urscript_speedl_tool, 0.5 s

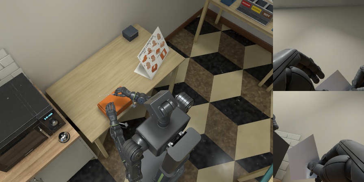R -187 1423 765, -92 38 4, -34 -87 36, 0, tips 28 48 100, 16 39 103, 3 38 104, -11 42 102, -23 44 92. L -195 1394 664, -8 17 98, 27 95 -15, 20, tips 12 -23 105, 17 -56 105, 4 -55 105, -10 -56 102, -23 -58 92. Base. Camera 2437, -2 87 48, 100 2 0

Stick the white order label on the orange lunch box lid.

speedl(in_tool([0.000, 0.000, 0.000, 0.00, 0.00, 0.00]), a=5) # right
rq_move(255) # right
set_thumb([0.000, 0.000, 0.000]) # right
set_index([0.000, 0.002, 0.000]) # right
set_middle([0.000, 0.002, 0.000]) # right
set_ring([0.000, 0.000, 0.000]) # right
set_little([0.000, 0.000, 0.000]) # right
speedl(in_tool([-0.029, 0.014, 0.121, -0.28, -0.02, 0.01]), a=5) # left
rq_move(193) # left
set_thumb([0.000, 0.000, 0.000]) # left
set_index([0.000, 0.000, 0.000]) # left
set_middle([0.000, 0.000, 0.000]) # left
set_ring([0.000, 0.000, 0.000]) # left
set_little([0.000, 0.000, 0.000]) # left
set_base([0.000, 0.000, 0.000])
